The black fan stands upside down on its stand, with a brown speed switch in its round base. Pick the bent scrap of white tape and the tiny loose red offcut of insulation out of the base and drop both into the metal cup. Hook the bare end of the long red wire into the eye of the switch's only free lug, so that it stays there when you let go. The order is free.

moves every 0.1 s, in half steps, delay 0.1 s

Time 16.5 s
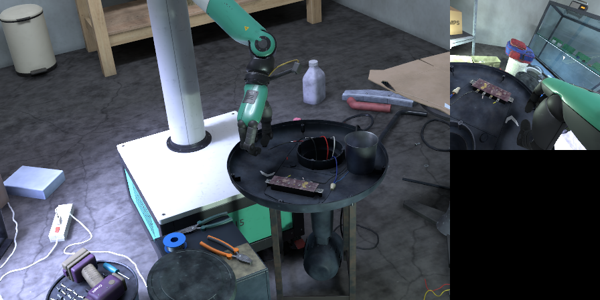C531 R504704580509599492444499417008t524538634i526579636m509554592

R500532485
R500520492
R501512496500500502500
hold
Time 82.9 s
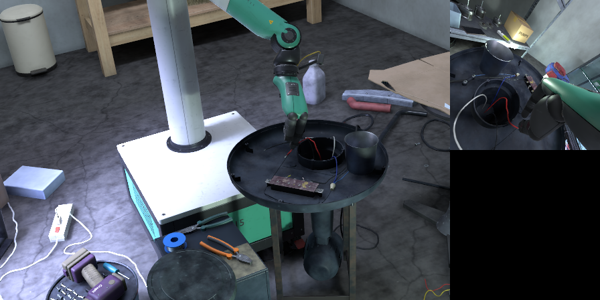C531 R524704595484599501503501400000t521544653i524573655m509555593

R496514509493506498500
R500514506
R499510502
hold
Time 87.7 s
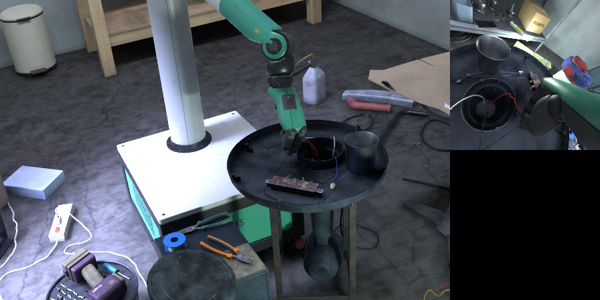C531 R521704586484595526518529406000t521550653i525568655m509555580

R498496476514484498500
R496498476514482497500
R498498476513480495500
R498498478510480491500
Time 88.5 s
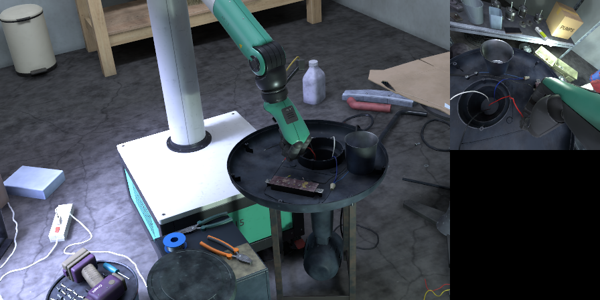C531 R521704575485592537548540422000t521550653i525568655m509555580

R499500480502480485500
R501500479500482484500
R501500479498482484500
R499500480496482484500
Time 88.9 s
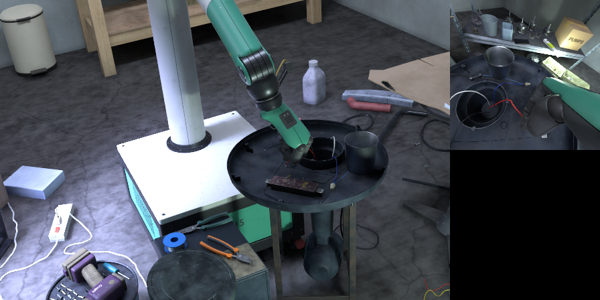C531 R521704571490593536563533430000t521550653i525568655m509555580

R500498477494484485500
R501500481492486485500
R500500484493486487500
R500500485493488489500
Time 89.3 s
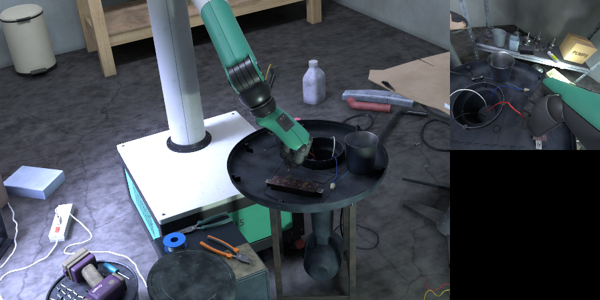C531 R522704566497595530574522437000t521550653i525568655m509555580

R501500487494492491500
R500500492494494493500
R500500492497496495500
R499500496497496497500
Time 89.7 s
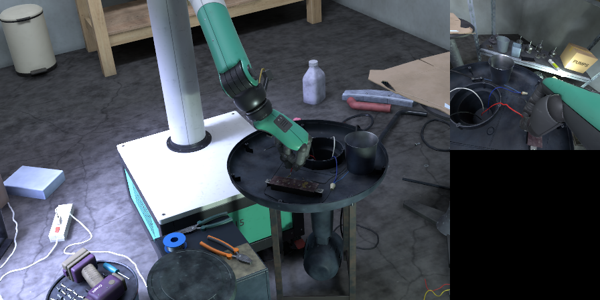C531 R522704564501597526578515440000t521550653i525568655m509555580

R499500496497496497500
hold
hold
hold
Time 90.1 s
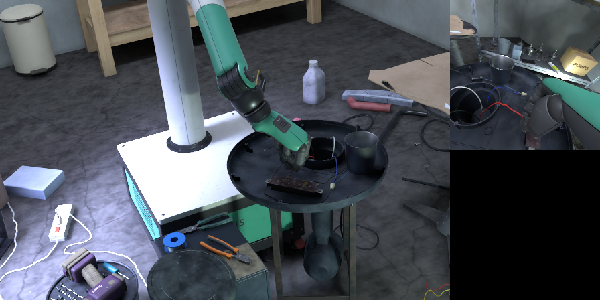C531 R522704563502597525579513441000t521550653i525568655m509555580

R500502500
R500506498
R496508491
R492508485
R495504487
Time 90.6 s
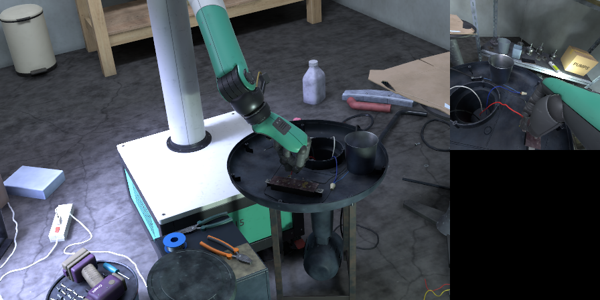C531 R522705563502597525580514441000t521550653i525568655m509555580

R496502491
R496498493
R496496493
R496496493
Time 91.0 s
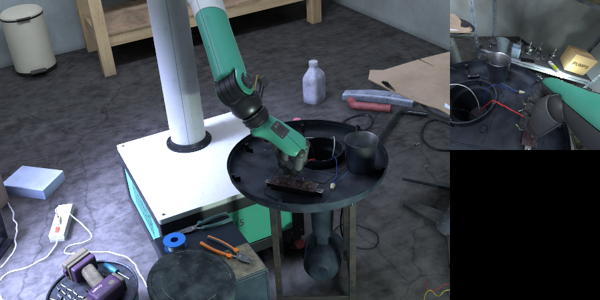C531 R520706560502597525579514441000t521550653i525568655m509555580

R498496490
R498496492
R496496493
R499496496
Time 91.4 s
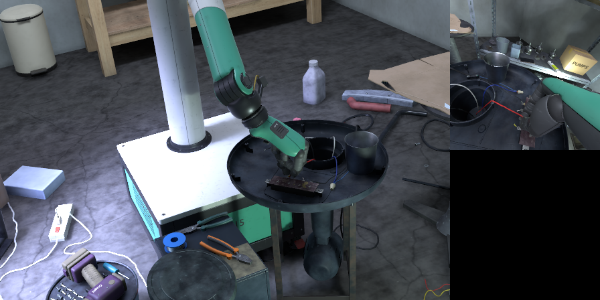C531 R520705560502597525580514441000t521550653i525568655m509555580

R502496500
R500492502
R500488502
R502490501
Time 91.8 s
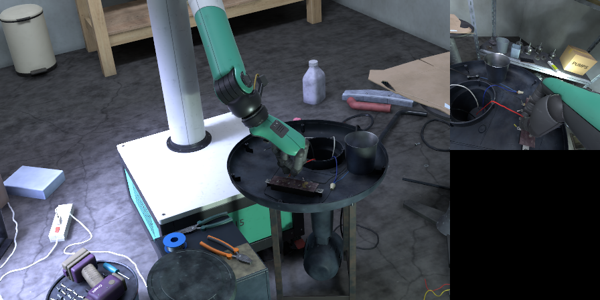C531 R520704560502597525579514441000t522550653i525568655m509555580

R500494502
R500496500
hold
hold
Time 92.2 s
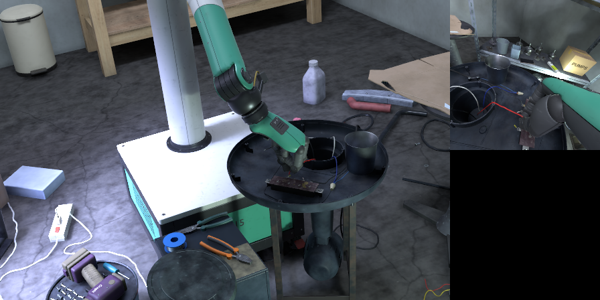C531 R520703560502597525579514441000t522550653i525568655m509555580

R500498500501506498500
R500498498502512493500
R498500499501516487500
R498500500502522485500
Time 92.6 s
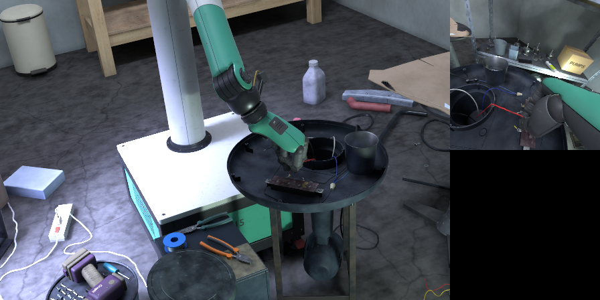C531 R521703560507596525576511436000t522550653i525568655m509555580

R499500502502526485500
R498500500502526485500
R498500500504526484500
R500502502505528486500
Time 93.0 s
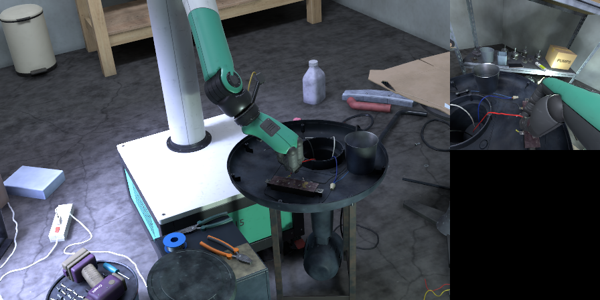C531 R521703560523594525563505423000t521550653i525568655m509555580

R500504502505528486500
R500504502505528486500
R500502502505528486500
R501504504505526488500
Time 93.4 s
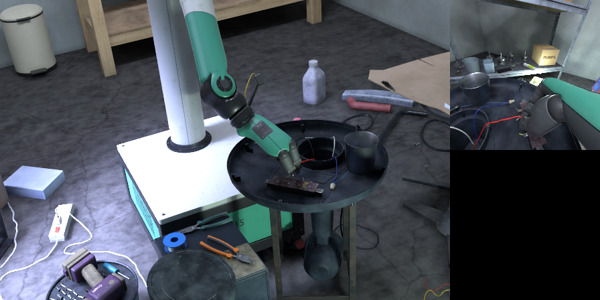C531 R522703560538590522546502411000t521550653i525568655m509555580

R500504502504522491500
R500504502504518493500
R500502502503512495500
R502500500501508498500
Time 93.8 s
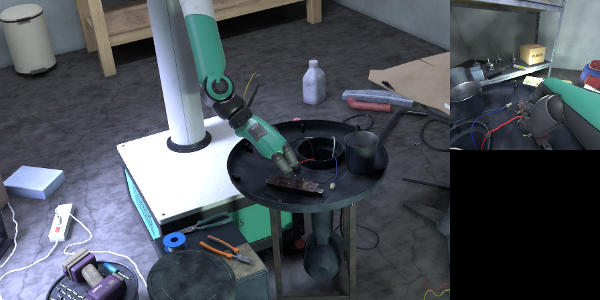C531 R522704561547586518531503405000t521550653i525568655m509555580

R502500500
hold
hold
hold
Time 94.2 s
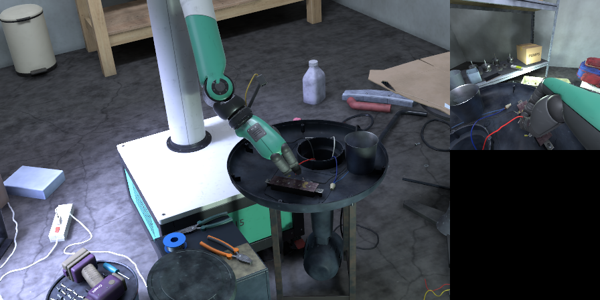C531 R523704560548586517529503404000t521550653i525568655m509555580

R498500500
R496502501
R496504501
R496504501
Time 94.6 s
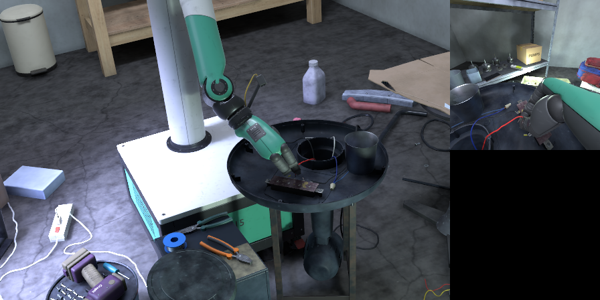C531 R522704561548586517529503404000t521550653i525568655m509555580

hold
hold
R501500498
hold
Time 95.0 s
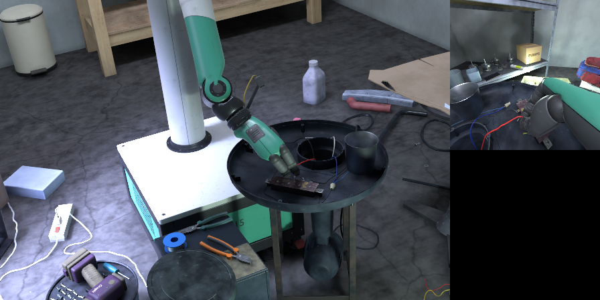C531 R522705561548586517529503404000t521550653i525568655m509555580

hold
R498502500
R500504500
R500504500
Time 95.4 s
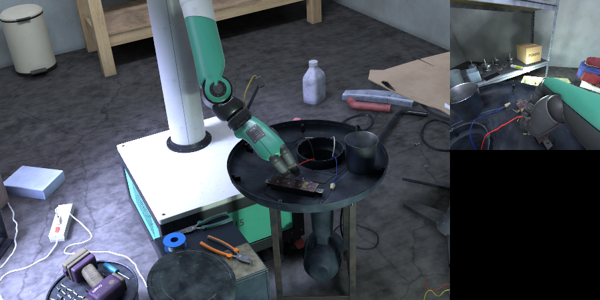C531 R522705560548586517529503404000t521550653i525568655m509555580

R500504500
hold
R500504500
hold
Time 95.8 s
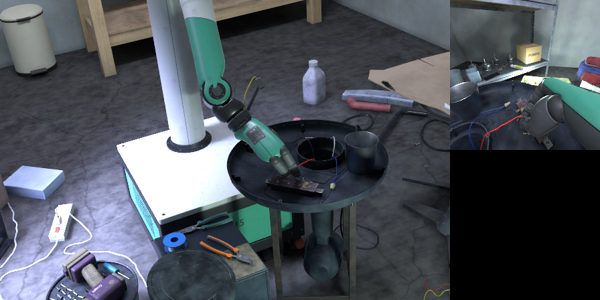C531 R522706560548586517529503404000t521550653i525568655m509555580

R499506502
hold
R499506504
R499506504
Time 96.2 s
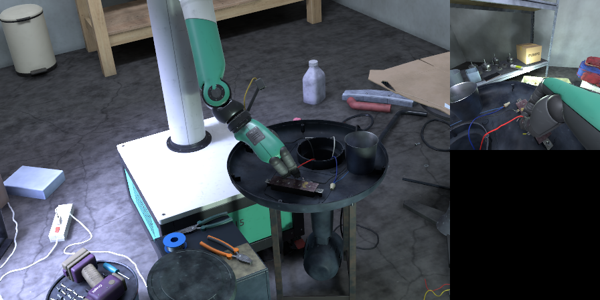C531 R522706560549586517529503404000t522551653i525568655m509555580

hold
hold
hold
Rt502513496i503486495
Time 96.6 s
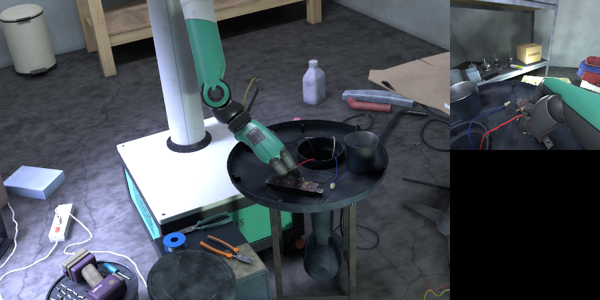C531 R522707560549586517529503404000t521551653i525568655m509555580

Rt503522491i504478490
R500504502t504526489i505474488
R500504502502500501500t503526489i504474488
Rm500501499
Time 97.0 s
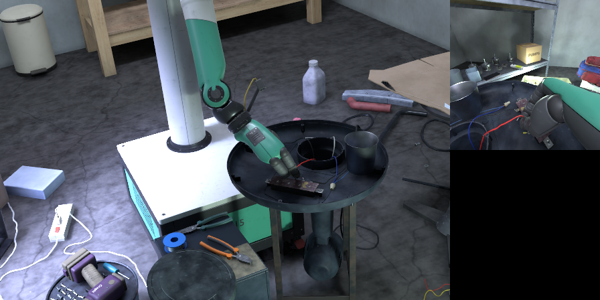C531 R522707560549586517529503404000t521551653i525567654m509555580

R499506502501500504500
hold
R501506504
hold
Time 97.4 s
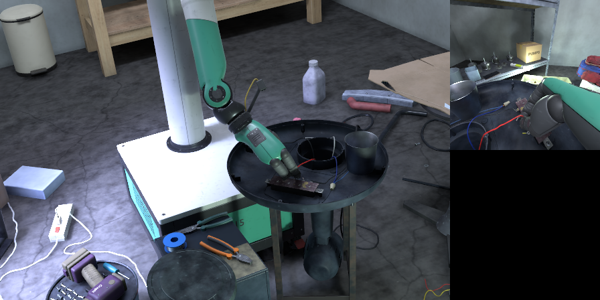C531 R522707560548586518529504404000t521551652i527567654m509556579

hold
hold
R499502504t503521492i502479491
R499500504t503517494i502483493
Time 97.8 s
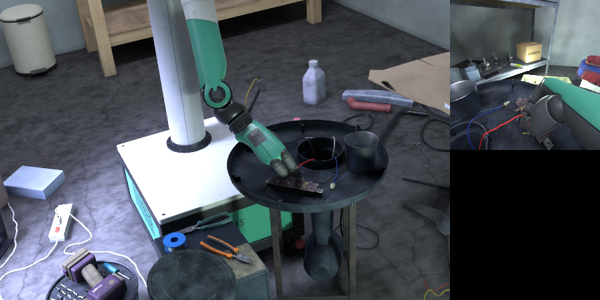C531 R522707560548586518529504404000t521551652i527567654m509556579

R501498504t502515495i501485494
R501498504t502513495i500487495
R500496502t502512496i500488496
Rt503511496i501489496
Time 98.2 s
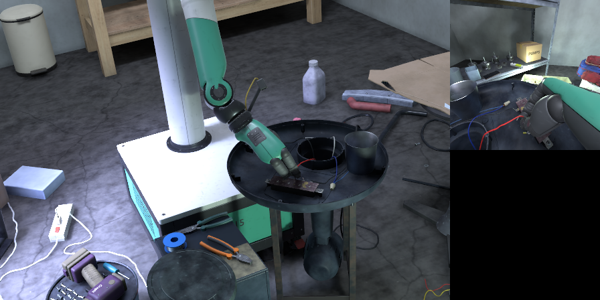C531 R522707560547586518529505404000t519550653i525567655m509556579

R500498500t503510497i502490496
hold
Rt503510497i502491497
Ri501491497
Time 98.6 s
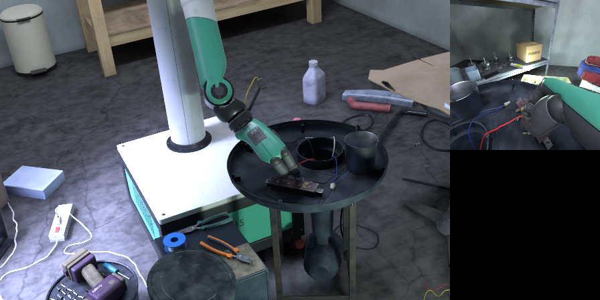C531 R522706560547586518529504404000t519550653i525567654m509556579

Rt503509497
R500498500i501491497
hold
R500496498
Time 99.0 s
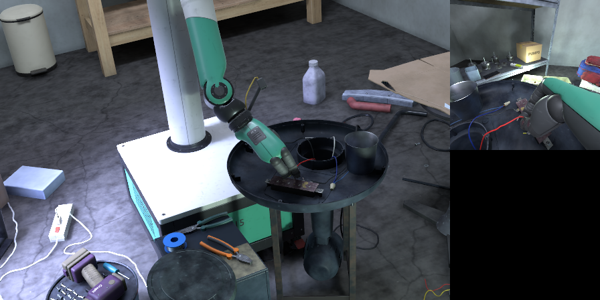C531 R522706560547586518529504404000t519550653i525568655m509556579

hold
R500498500
hold
hold
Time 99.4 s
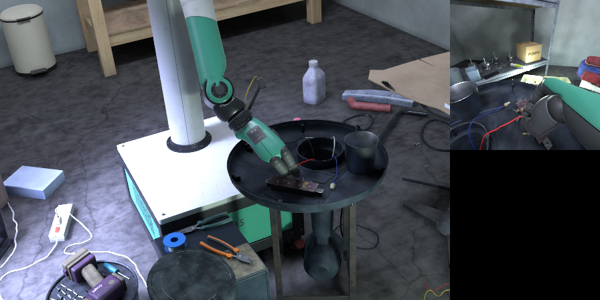C531 R522706560547586518529505404000t519550653i525567655m509556579

R501494504494500500500t503511497i502490497
R501490506486498502500t503515495i502485495
R500490508484498500500t503516495i502485494
R500490508484498500500i503484494
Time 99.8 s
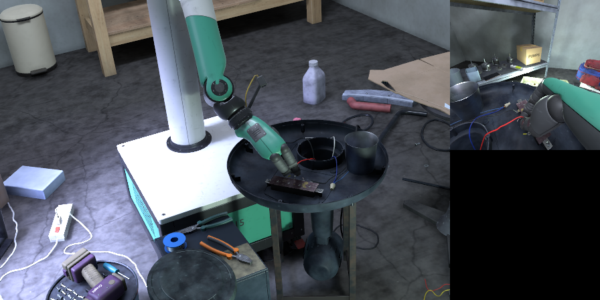C531 R522704561546588513530498405000t519550653i525567655m509556579

R501494510482498501500
R501498510482498501500
R500502506487498499500
R499506502
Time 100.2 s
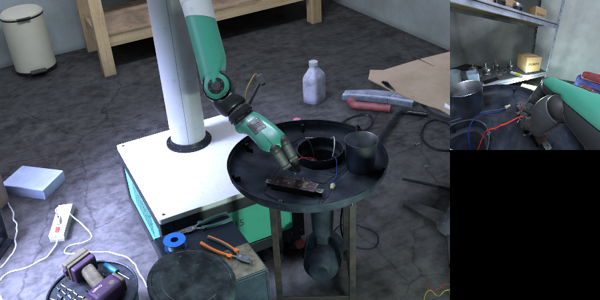C531 R522704562546589502531486406000t519551653i527567655m509556579

R500506498
R500506498
R500506500
R500506498
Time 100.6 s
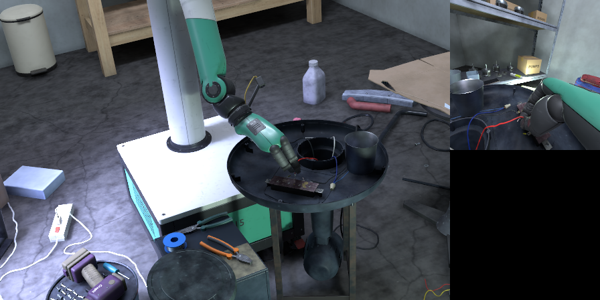C531 R522705562546589501532485406000t519551653i527567655m509556579

hold
hold
hold
hold
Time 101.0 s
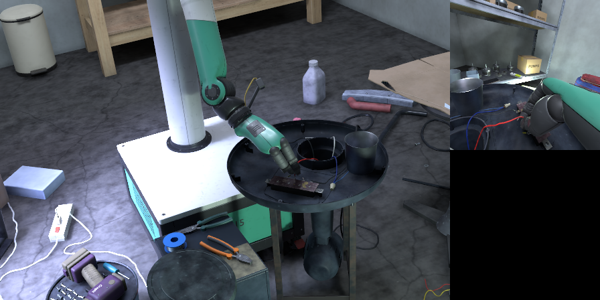C531 R522706562546589501532485406000t519551653i527567655m509556579

R500502502t505523491i502477490
R500504502t505526489i503474488
R500504500t506526489
R500504500i501476488
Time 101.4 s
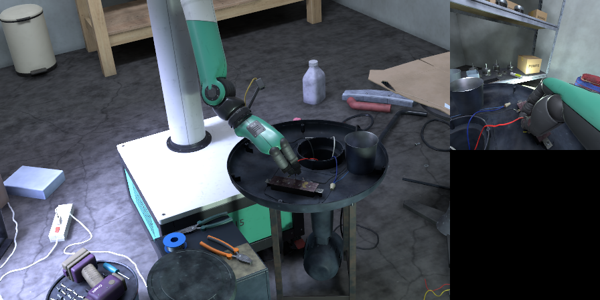C531 R522706562546589501531485406000t516561649i528556651m509556579

R500504500t509516493i502485492
R500504500
R498504500
R497506503
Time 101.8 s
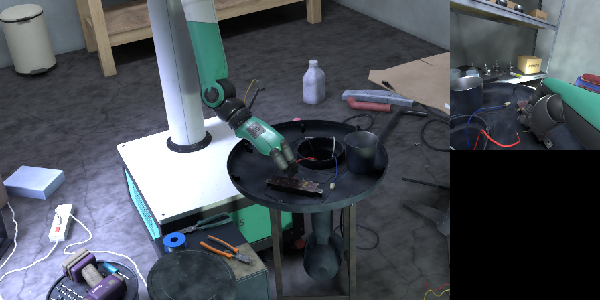C531 R522707562547589501531485406000t513562648i527556651m509557578

R497504503500502502500
hold
R497504505t509509497i502491496m500500498
Rt508502500i501498500m500501497
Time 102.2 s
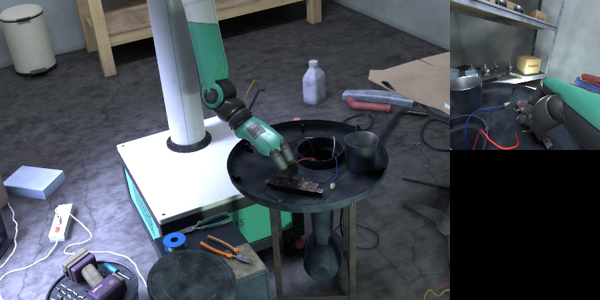C531 R522707562546589500531484406000t513563648i527556651m509557578

Rt507494502i500505502
Rt505490504i498509504m500499499
Rt504490503i499508503m500498504
Ri500508503m500498506
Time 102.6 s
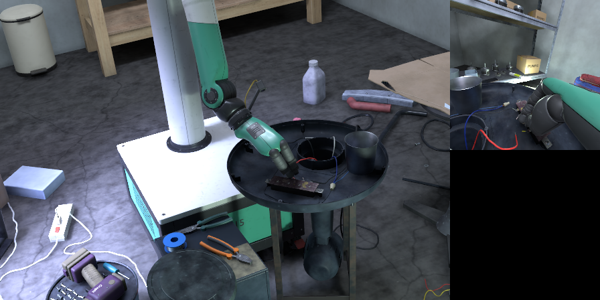C531 R521707561546589500531484406000t514561648i528558653m509557576

Ri501508503m500498507
Rt503491503i502509504m500498504
R498500509498500499500t502489503i502510504m500500503
R497494511493500496500t501485503i501514504m500501504
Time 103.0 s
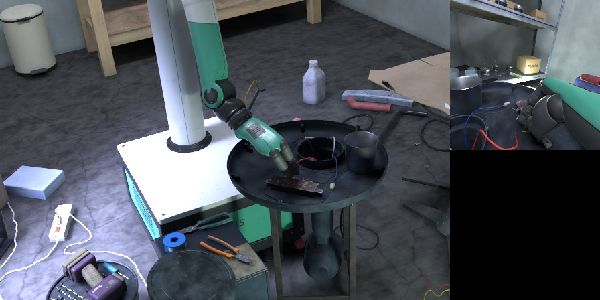C531 R521707561546589500531484406000t514560647i529560654m509554583

R497488519487500497500t501483503i501513503m500500508
R501480527482498501500t502489502i499510502m500500507
R504484548479492507500t503494501i498505500m500500506
R508490564479486516500t504498501i498501499m500500503
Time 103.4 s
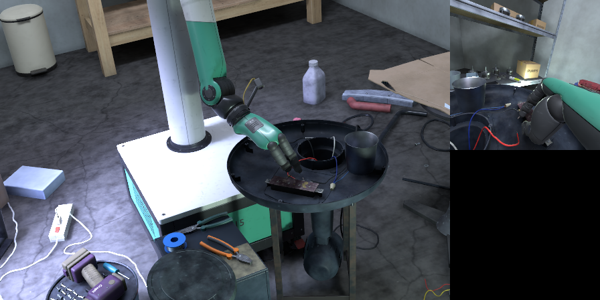C531 R521704566546588491533474409002t516542651i530575658m509555591

R509498566485484520500i498499498
R509504551493482520500t502500501
R509508529499484519500t501501501i498499499
R509510510502488516500t501501501
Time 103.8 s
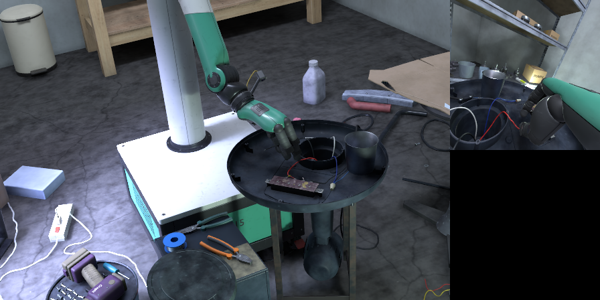C531 R523705579533594488548472417003t519541652i527575656m509554593

R506510500503492512500i498499500
R503506497502496508500
R502504500501498504500
R500502500500498502500t501501500i498500499
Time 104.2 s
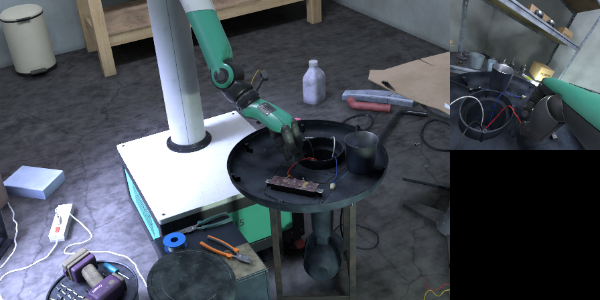C531 R523707579526596491554478419001t520542653i525574656m509554593

R500500500i499500499
hold
Rt501500501
R502504500500502502500
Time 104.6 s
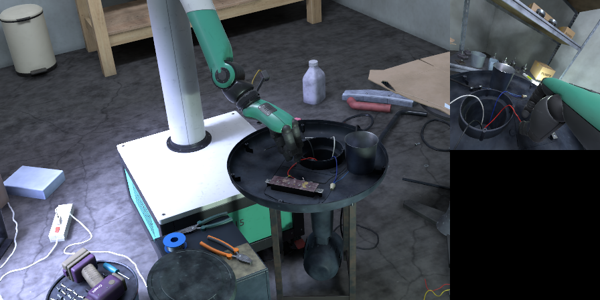C531 R523707579525596491555478419001t521543653i524573655m509554593

R504512499501502504500
R506516499503500503500
R505516497
R504512499
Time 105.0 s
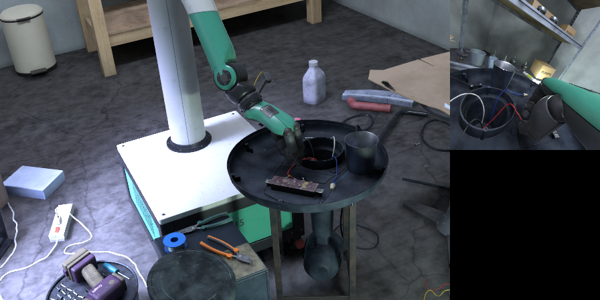C531 R524709579523597492555480419001t521543654i524573655m509554593

R502508500
R500506500
hold
hold
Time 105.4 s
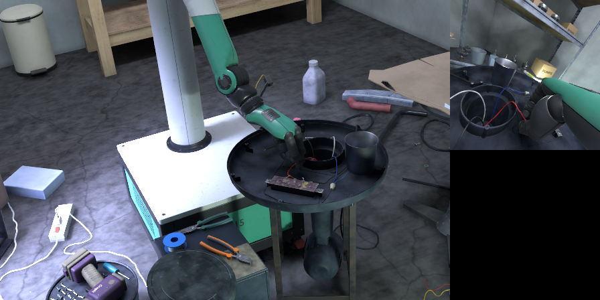C531 R524711579523597492555480419001t521543654i524573655m509554593

hold
Rt500505499i500498500
Rt500506499i500496500
Rt500506500
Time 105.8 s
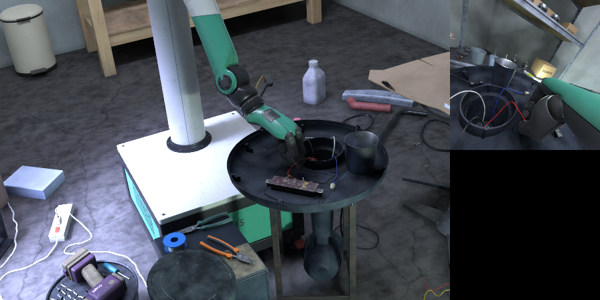C531 R525711579523597492555480419000t521544653i524573655m509554593

Ri501495500
Rt500503500i501495500
Rt500505500i501495500
Ri501494499
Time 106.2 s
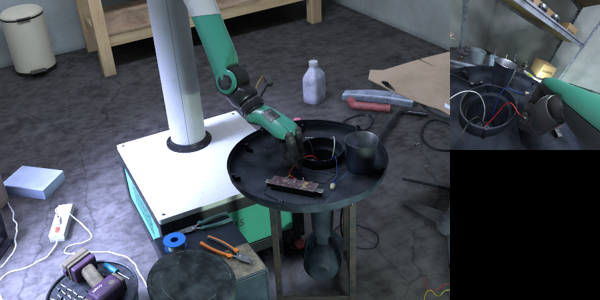C531 R525711579523597492555480419000t522548654i525568655m509554593

Rt500507499i501494498
Rt500505498i500496499
Rt500508497i501492498m500500498
Rt501511496i502489496m500499496
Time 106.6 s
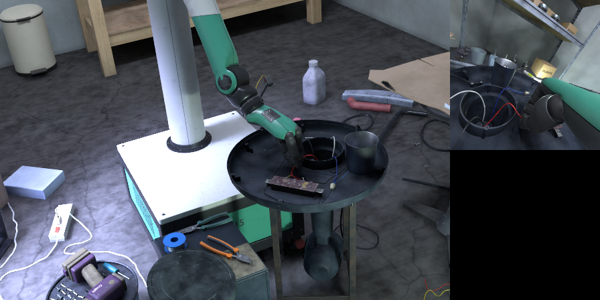C531 R525711579523597492555480419000t521550654i525567656m509554593

Rt501512496i502489496
Rt501512496m500500496
Rm500500496
Rm500500496
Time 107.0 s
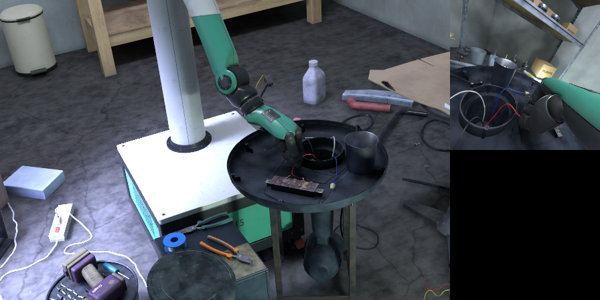C531 R525711579523597492555480419000t522551653i525566655m509554588

Rm500500496
Rm500500496
Rm500500496
R500494500498502499500m500500496
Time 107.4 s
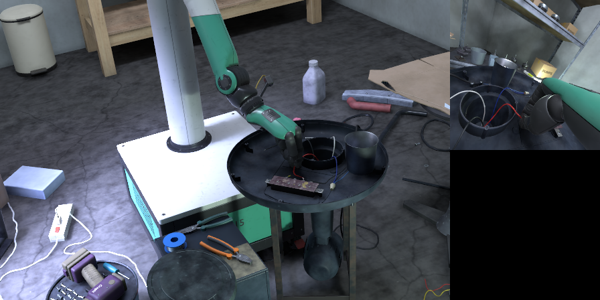C531 R525711579523597492555480419000t522551653i525566655m509554583

R500488500m500501497
R500484500499500496500
R500482500500498494500m500502499
R501484498504498493500
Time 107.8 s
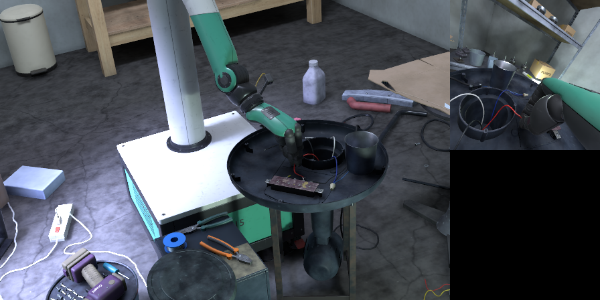C531 R525709578525596491554479419000t522551653i525566655m509555579

R502488493506500492500
R503490495508500492500
R501492496511498493500
R503494495512496497500
